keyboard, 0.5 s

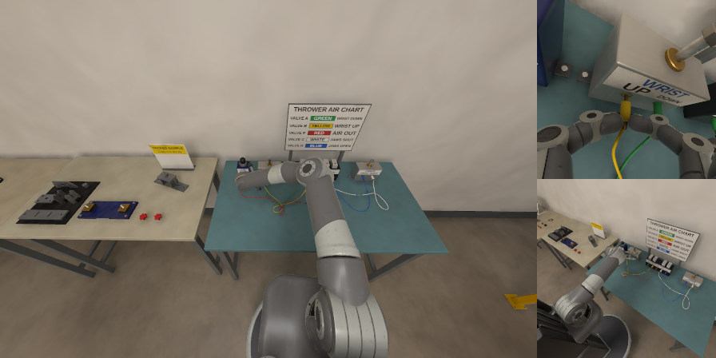R -24 864 762, 34 67 66, 88 -47 2, 5, tips 0 -16 159, 30 126 155, 0 12 161, -30 120 161. Base. Head 6 49. Camera 919, 0 75 66, 100 0 0

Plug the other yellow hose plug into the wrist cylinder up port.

> d2 r2 w19 e2 x5
